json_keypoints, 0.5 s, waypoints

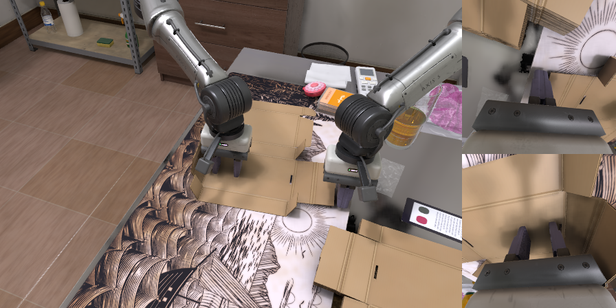R 622 -32 16, 0 0 -100, 9 -100 0, 36. L 640 215 21, 17 2 -99, 9 -100 0, 0. Base. Camera 1160 153 605, -68 -22 -70, -31 95 0
{"right": {"points": [622.3, -32.0, 136.3, 619.8, -4.0, 16.4, 624.7, -59.8, 16.3]}, "left": {"points": [619.2, 212.8, 139.4, 640.6, 204.9, 21.2, 638.9, 224.8, 21.3]}, "base": [0.0, 0.0, 0.000]}

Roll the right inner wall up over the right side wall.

{"right": {"points": [619.9, -32.7, 128.3, 616.9, -4.8, 8.3, 621.9, -60.7, 8.3]}, "left": {"points": [617.4, 216.8, 152.3, 640.9, 191.1, 37.0, 639.1, 210.8, 34.0]}, "base": [0.0, 0.1, 0.000]}
